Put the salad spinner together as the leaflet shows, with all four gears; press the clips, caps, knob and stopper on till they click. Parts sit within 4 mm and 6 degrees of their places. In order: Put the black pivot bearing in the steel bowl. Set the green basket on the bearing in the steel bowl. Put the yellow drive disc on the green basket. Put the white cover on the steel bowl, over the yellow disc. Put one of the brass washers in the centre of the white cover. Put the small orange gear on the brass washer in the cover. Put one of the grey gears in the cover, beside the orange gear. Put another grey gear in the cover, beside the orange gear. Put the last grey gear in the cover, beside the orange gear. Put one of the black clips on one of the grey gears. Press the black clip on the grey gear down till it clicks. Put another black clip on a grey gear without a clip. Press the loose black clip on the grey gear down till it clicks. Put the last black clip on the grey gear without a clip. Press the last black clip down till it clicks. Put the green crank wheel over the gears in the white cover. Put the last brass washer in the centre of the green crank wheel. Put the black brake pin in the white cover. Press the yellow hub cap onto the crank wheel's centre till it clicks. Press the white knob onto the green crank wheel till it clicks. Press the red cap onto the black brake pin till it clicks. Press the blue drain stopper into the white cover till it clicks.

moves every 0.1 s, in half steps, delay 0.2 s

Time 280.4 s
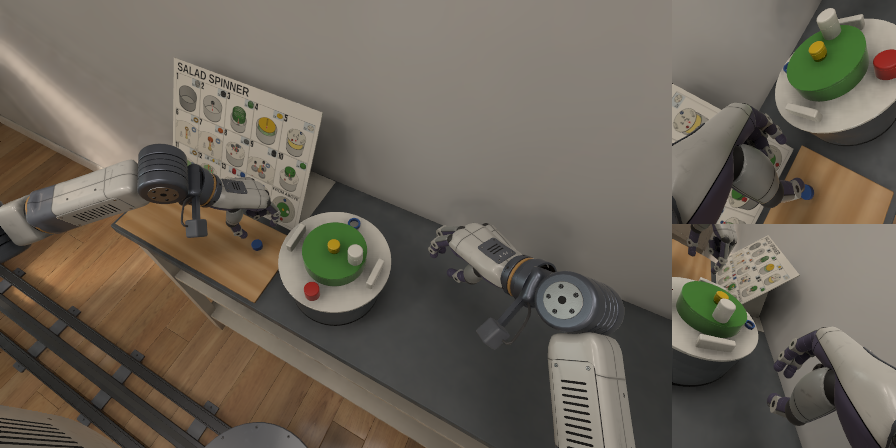C556 R547636320483594530454465582027t515526624i524568626m506568625r491540566l479539560e557617209 L458652351501600500411500454030t515485624i515422625m506457574r490460566l479460559e356618325

L471582530500480500500
L484566516
L494542506
L500520500
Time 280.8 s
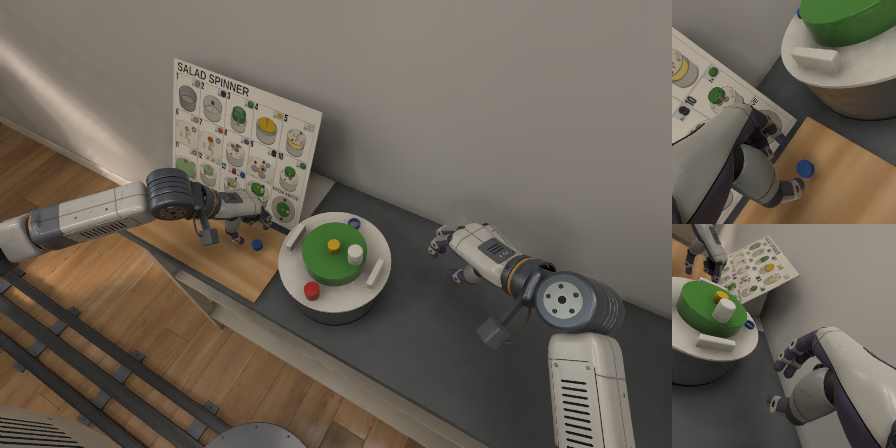C556 R547636320483594530454465582027t515526624i524568626m506568625r491540566l479539560e557617209 L452668357500600499418500443030t515485624i515422625m506457574r490460566l479460559e353621320

hold
L500500500
hold
L500504500t500495500i500505500
L501520502
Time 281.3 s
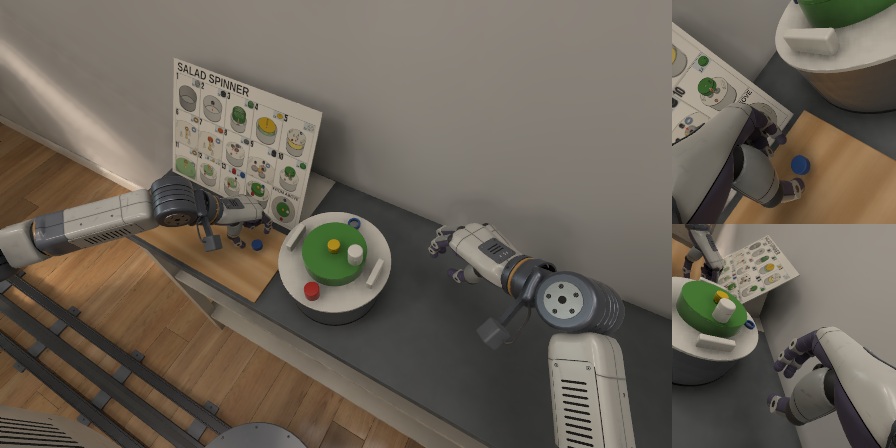C556 R547636320483594530454465582027t515526624i524568626m506568625r491540566l479539560e557617209 L452671357500600500418500443030t515485624i515422625m506457574r490460566l479460559e353622319

L500538500501500502500t500495500i500505500
L498540501t500496500i500505500
L500532500t500496500i500505500
L500518500t500496500i500505500
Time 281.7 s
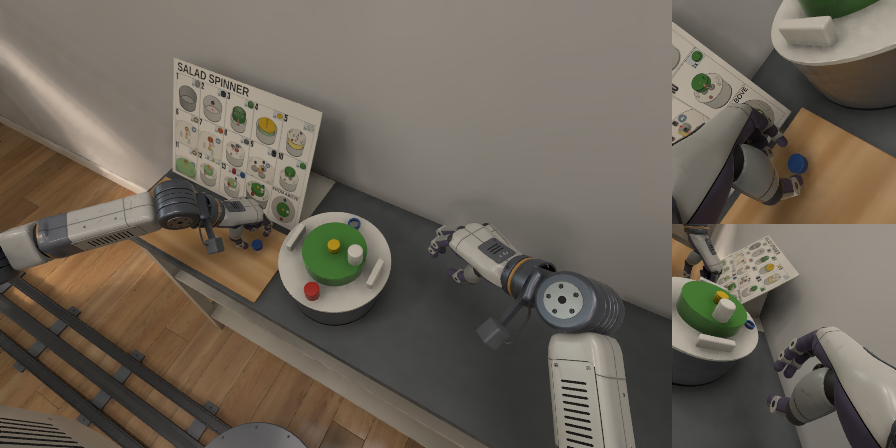C556 R547636320483594530454465582027t515526624i524568626m506568625r491540566l479539560e557617209 L452676358500600500418500443023t515480624i515427625m507457574r490460566l479460559e354624318

Lt500496500i500505500
Lt500496500i500505500
Lt500495500i500505500
Lt500495500i500505500
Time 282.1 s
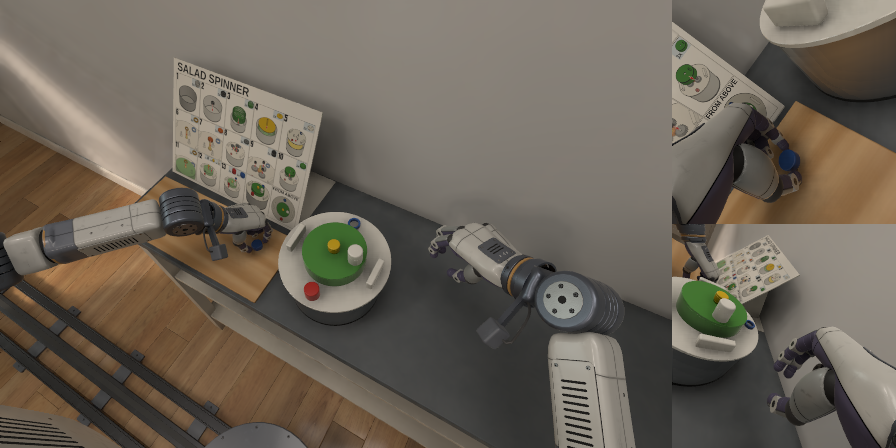C556 R547636320483594530454465582027t515526624i524568626m506568625r491540566l479539560e557617209 L452679358500600500418500443014t515474625i515434625m507457574r490460566l479460559e354625317

Lt500498499i500502499
Lt500494498i501507498m500500498r500500499l500500499
Lt501489497i502511497m500500497r500500497l500500497
Lt501487496i502512496m500500497
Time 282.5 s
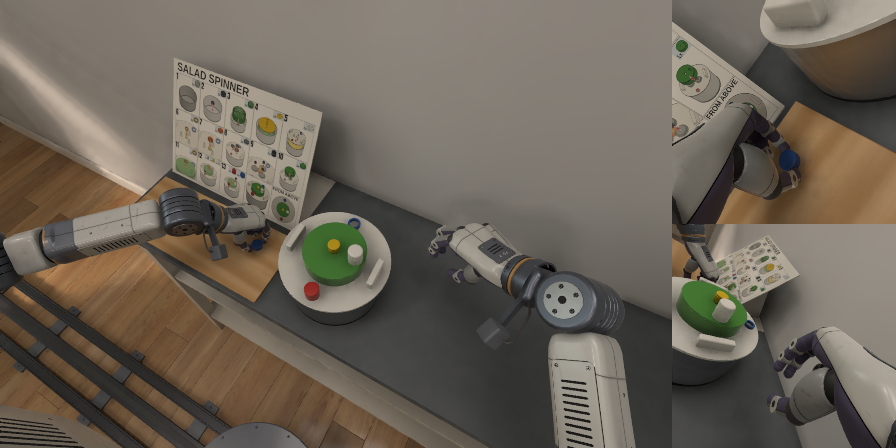C556 R547636320483594530454465582027t515526624i524568626m506568625r491540566l479539560e557617209 L452679358500600500418500443012t515473624i515436625m507456574r490460566l479460559e354625317

Lt501487497i502513496m500500497r500500497l501500498
Lt501487497m500500497r500500497l501499498
L500492500m500500497l501499498
L500480500m500500497r500500497l500500498
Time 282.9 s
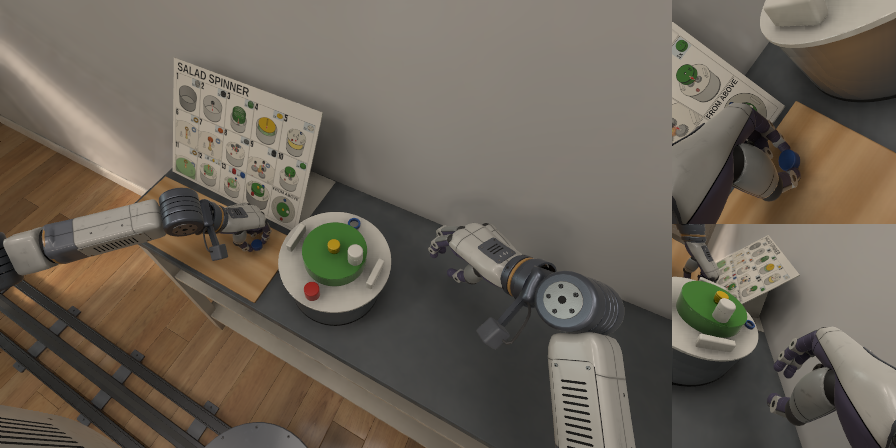C556 R547636320483594530454465582027t515526624i524568626m506568625r491540566l479539560e557617209 L452679358500600500418500443011t515472624i515437625m507456570r490460562l479460556e354625317

L507462500500502500500m500500497l500500498
L522442499500510500500m500500497r500499497l500500498
L540426497500518500500
L554414497500526500500m500500497r500499498l500499498
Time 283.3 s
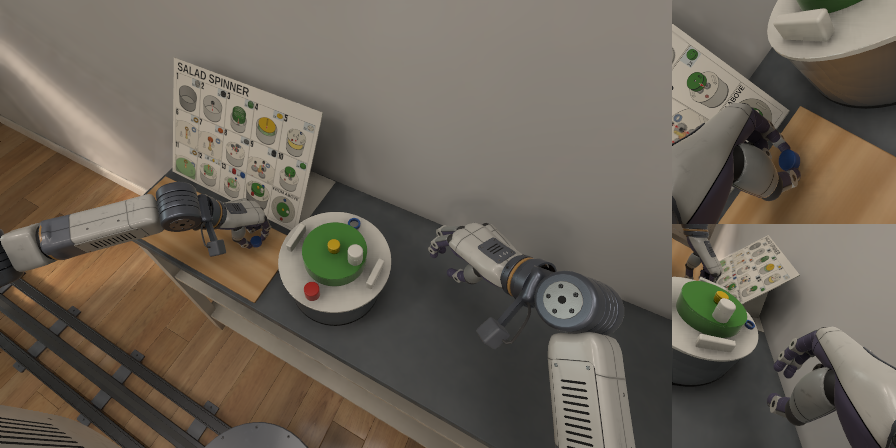C556 R547636320483594530454465582027t515526624i524568626m506568625r491540566l479539560e557617209 L454672358500600500416500445011t515472624i515437625m507456566r490460559l479460553e355623320

L562412496500528500500
L567414496500530500500m500499498r500499498
L571420496497530499500
L578426494497530499500
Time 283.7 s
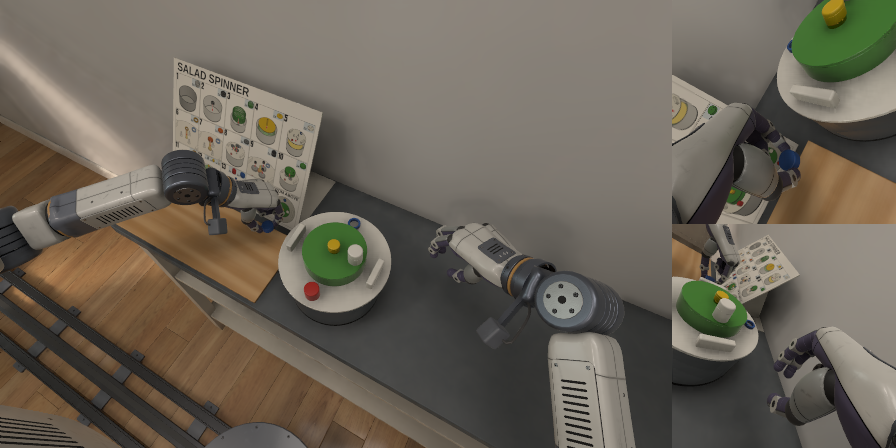C556 R547636320483594530454466582027t515526624i524568626m506568625r491540566l479539560e557617209 L466655357500600501408500462011t515472624i515437625m507456563r490458557l478459551e364619328

L585432495500530500500
L589438494500528500500
L594450494500528500500
L600466493500530500500
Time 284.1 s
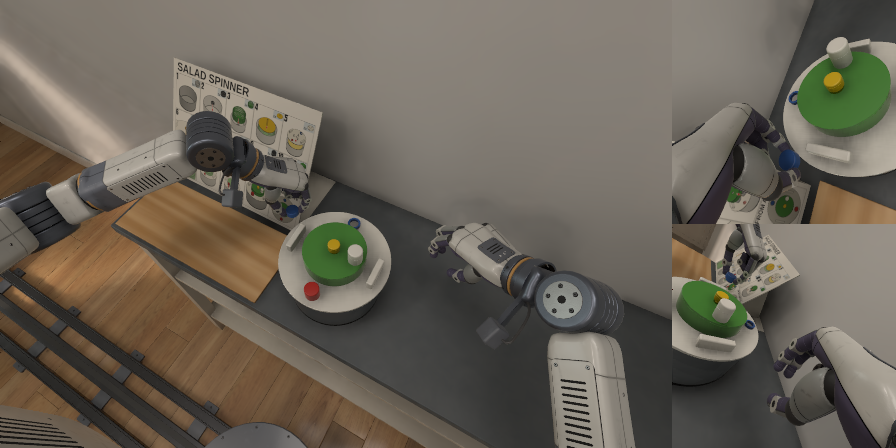C556 R547636320483594530454466582027t515526624i524568626m506568625r491540566l479539560e557617209 L483640356500600500402500482011t515472624i515437625m507455563r490458556l478459551e382614336

L604486493502530499500
L605508494501530497500
L585526495499524498500
L549538497500514500500
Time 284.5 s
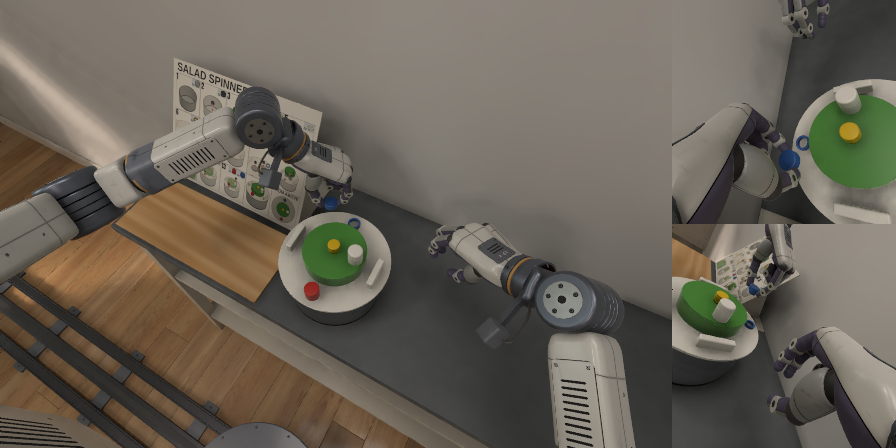C556 R547636320483594530454466582027t515526624i524568626m506568625r491540566l479539560e557617209 L503637354500600500400500503011t515472624i515437625m507455563r490458556l478459551e403610337

L518534499
L502520499
hold
hold
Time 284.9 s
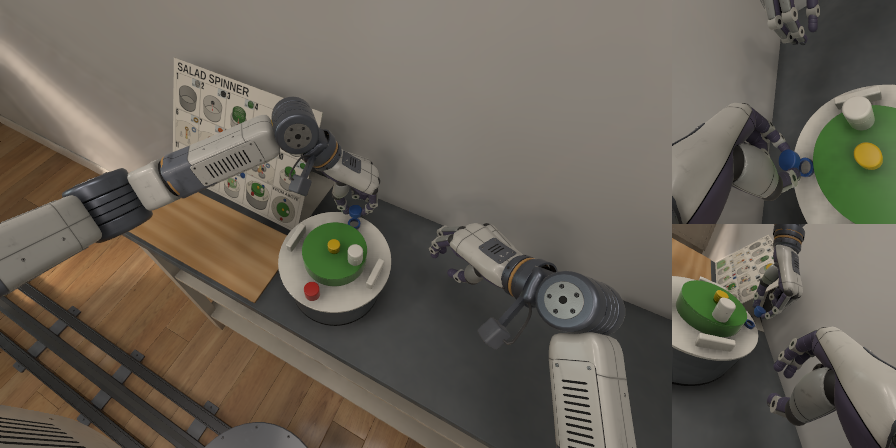C556 R547636320483594530454465582027t515526624i524568626m506568625r491540566l479539560e557617209 L510643354499600500400499509011t515472624i515437625m507455563r490458556l478459551e410611335

hold
L498512501499500498500
L498522501
L498530501
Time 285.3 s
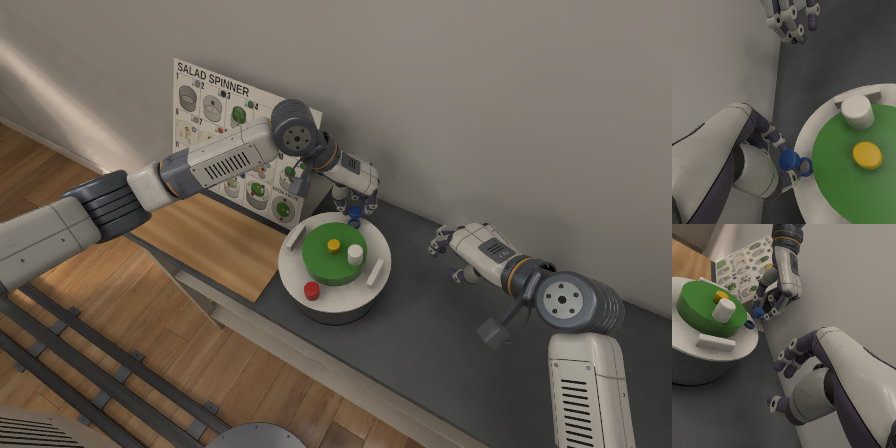C556 R547636320483594530454465582027t515526624i524568626m506568625r491540566l479539560e557617209 L510644354500600500400500509011t515472624i515437625m507455563r490458556l478459551e410611335

L500528500499500498500
L500524500
L500516500
L500510500
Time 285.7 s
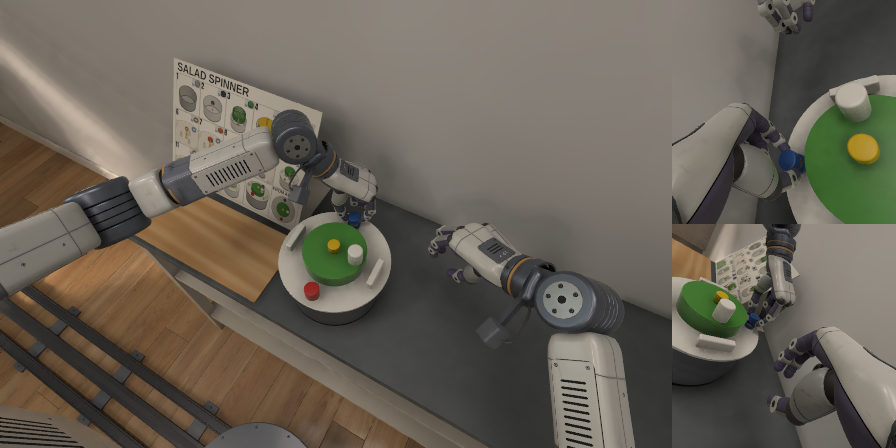C556 R547636320483594530454465582027t515526624i524568626m506568625r491540566l479539560e557617209 L510649354501600499400501509011t515472624i515437625m507455563r490458556l478459551e409614334

L500508500t502487497r499499500
Le498496504
hold
hold
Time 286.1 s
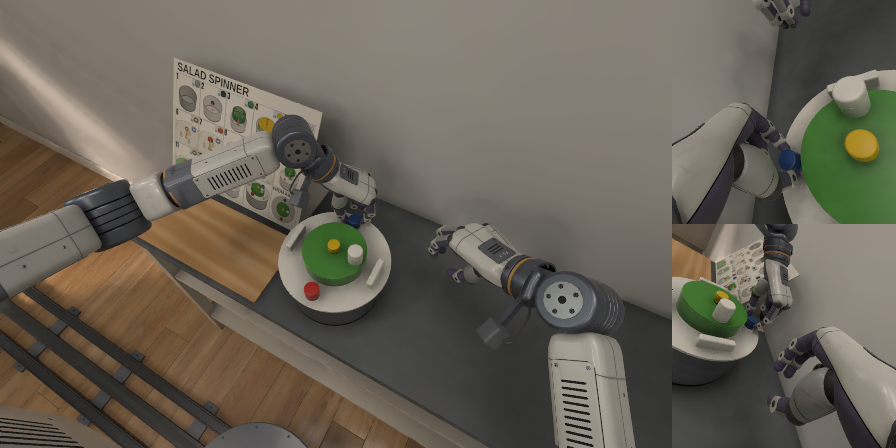C556 R547636320483594530454465582027t515526624i524568626m506568625r491540566l479539560e557617209 L510651354501600499400501509011t515472624i515437625m507455563r490457556l478459551e409614334

hold
L500504500t503477492i503521492m500500501l500500501
L500508500t504465485i506532485r500500501
L500512500t505462483i507535482
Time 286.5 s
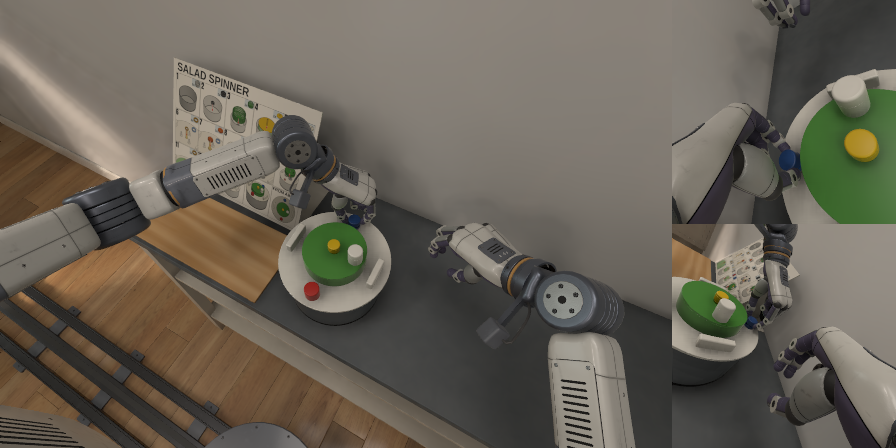C556 R547636320483594530454465582027t515526624i524568626m506568625r491540566l479539560e557617209 L510651354501600499400501509011t515472624i515437625m507455563r489457556l478459551e409614334

L500518500r500500499l501500500
L500524500m500500499
L500528500i507536482l500500499
L500532500
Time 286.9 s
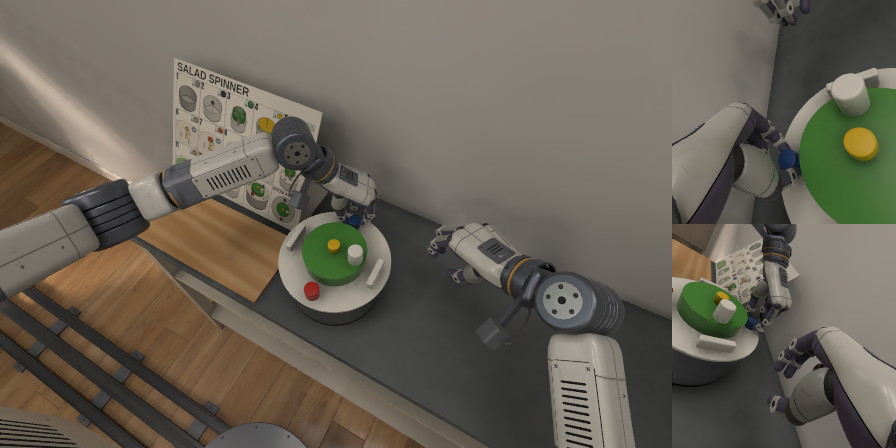C556 R547636320483594530453465581027t515526624i524568626m506568625r491540566l479539560e557617209 L509652354502600500400502509009t516471624i515437625m507455563r490457556l478458552e409614334

L500534500
L500534500
hold
hold
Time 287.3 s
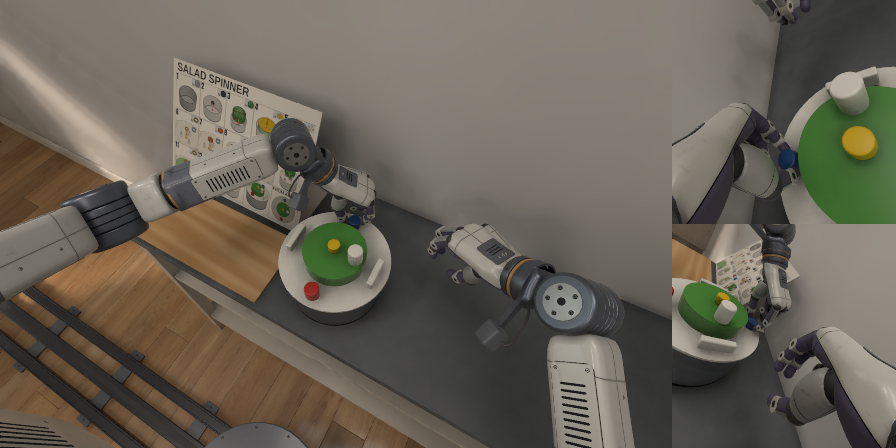C556 R546636320483594530453465581027t515526624i524568626m506568625r491540566l479539560e557617209 L509652354502600500400502509009t516471624i515438625m507455563r490457556l478458551e409614334

L500516500
L500502500
L501498502
L500496500
L500494500
L500492500
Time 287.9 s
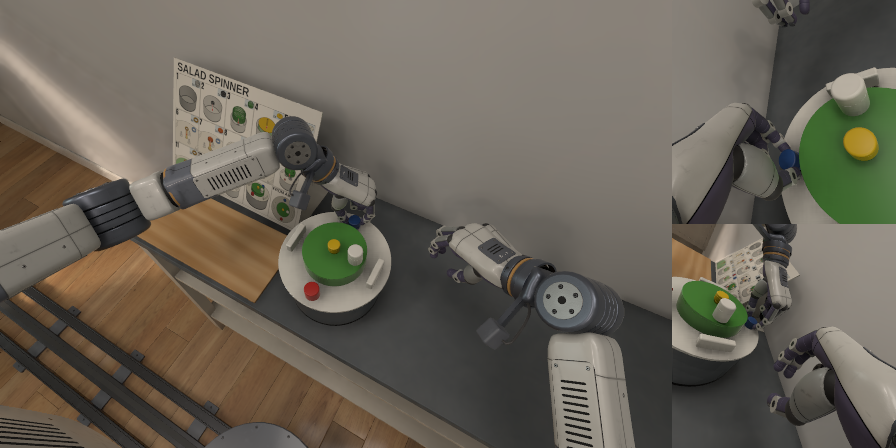C556 R547637321483594530454465582027t515526624i524568626m506568625r491540566l479539560e557617209 L510651354501600499400501509010t516471624i516438625m507455562r490457556l478458551e409614334

hold
hold
hold
L500502500t502471488i505528487
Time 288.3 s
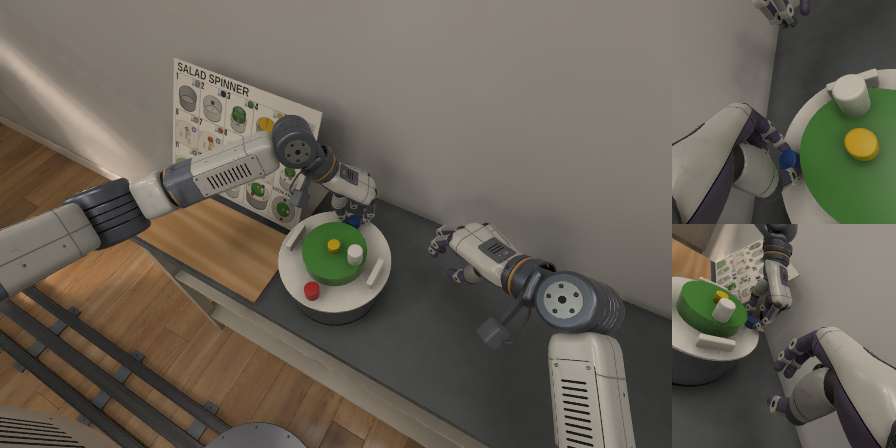C556 R547636321483594530454465582027t515526624i524568626m506568625r491540566l479539560e557617209 L509651354501600499400501509010t516471624i516438625m507455562r490457556l478458551e409614334

L500506500t501490497i502510497
L500506500t500501500i500499500
Lt500503500i499497500
Lt500504500i499495500
Lt500505500i500494500m500501505r500500503l501501504
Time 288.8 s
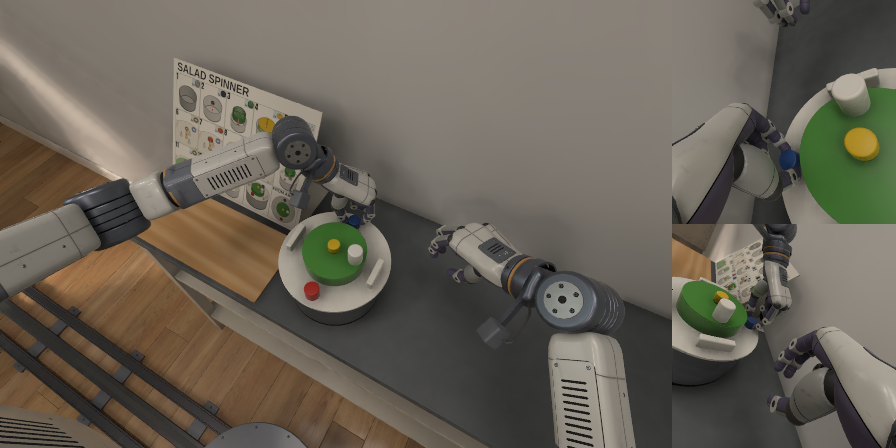C556 R547636320483594530454465582027t515526624i524568626m506568625r491540566l479539560e557617209 L510651354501600499400501509013t516473624i516436626m507455562r490457556l478458551e409614334

Lt500503500m500501506r500501504l501501503
Lt499500500i500498500m499500507r500502507l501502506
Rt500494500i500506500m500506500 L499498498t499505500i499494500m499500506r500501504l500500503
Rt500490500i500510500m500510500 L500484500t499506500i499493500m500500505r500499503l500500503
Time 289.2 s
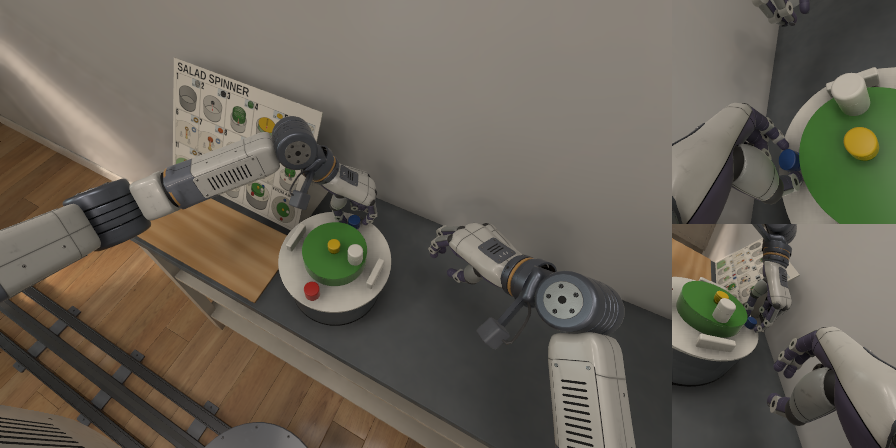C556 R547636320483594530454465582027t515526624i524568626m506568625r491540566l479539560e557617209 L510652354501600499400501509019t516478624i516430626m507456568r490458559l478460554e409614334

Ri500508500 L496466500500498500500i500494500m500500502r500500502
L471454505500492500500t500503500m500500502r500500502l500500502
L440454512500484500500l501500501
L411464517501478502500r500500501
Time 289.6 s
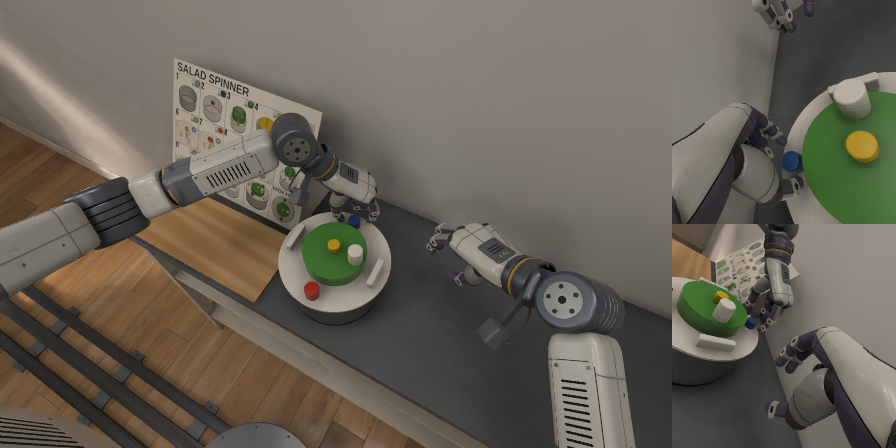C556 R547636320483594530454465582045t515517624i524577626m506577625r491540566l479539560e557617209 L509647354501600499400501508028t515483624i515423626m506456573r490459564l478460558e406613335

L394474520501474502500r500501501l501501501
L387480520498472501500
L386480522498470501500r500501501
L388480521499470503500
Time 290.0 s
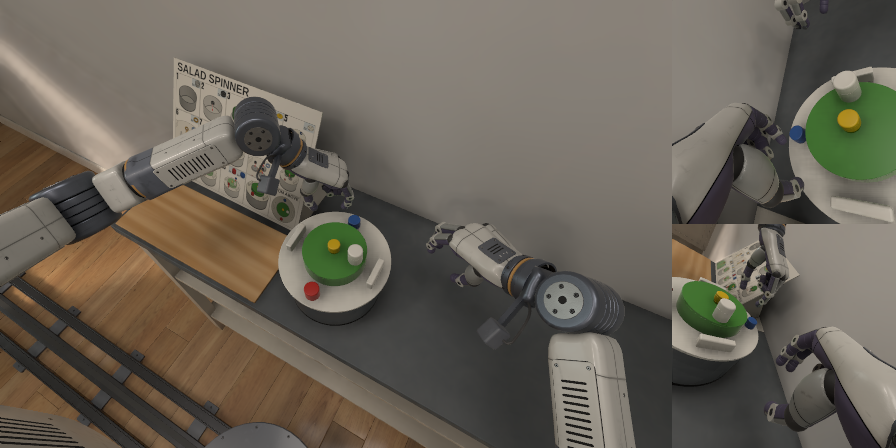C556 R547636320483594530454465582046t515516624i524577626m506577625r491540566l479539560e557617209 L491640358501600500400501492029t515484624i515423626m506456574r490459565l479461559e387613337

L389480520501472502500
L403484517501476502500
L425486514500482500500
L458492508498490501500e460484495
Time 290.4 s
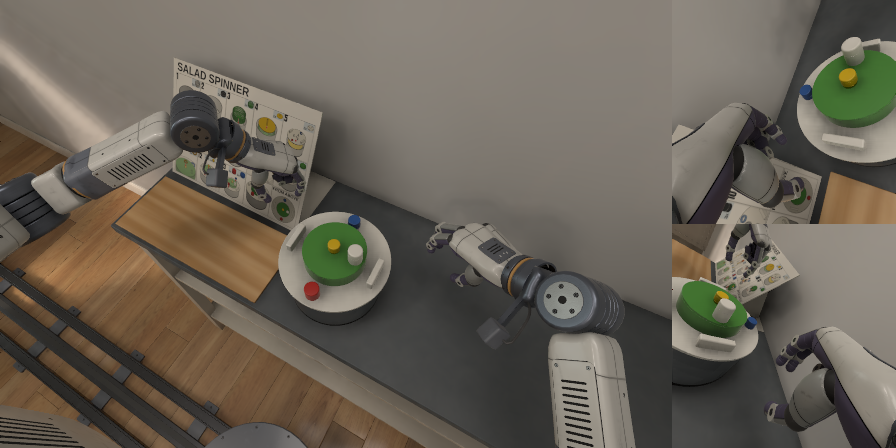C556 R547636320483594530454465582046t515516624i524577626m506577625r491540566l479539560e557617209 L468636362501600501404501472029t515484624i515423626m506456574r490460566l479461559e367611334

L486498504
hold
hold
hold
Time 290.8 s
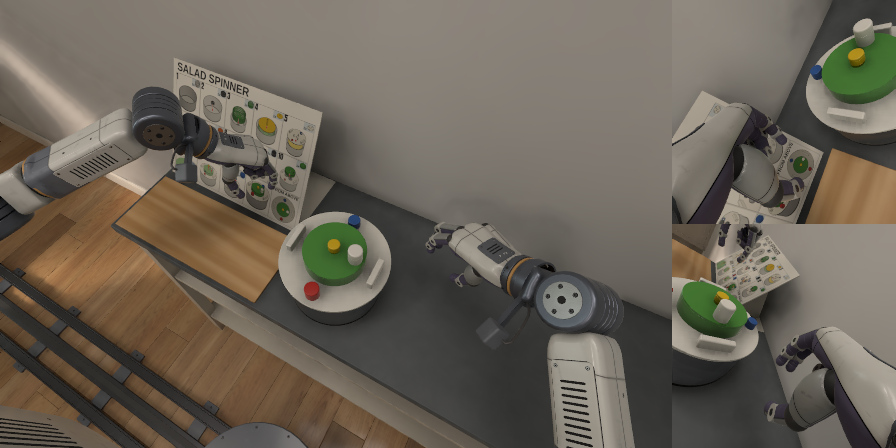C556 R547636320483594530454465582046t515516624i524577626m506577625r491540566l479539560e557617209 L460635363500600500406500466029t515484624i515423626m506456574r490460566l479461559e361609334

hold
hold
hold
hold
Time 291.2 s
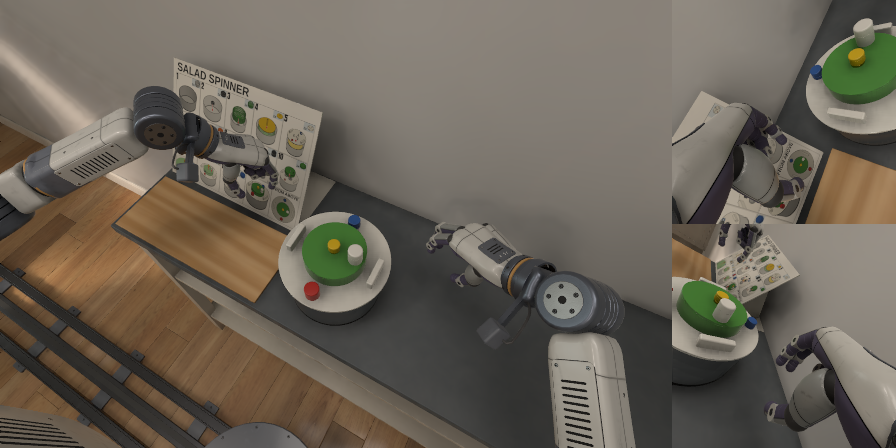C556 R547636320483594530454465582046t515516624i524577626m506577625r491540566l479539560e557617209 L460635363500600500406500466029t515484624i515423626m506456574r490460566l479461559e362609334

hold
hold
hold
hold
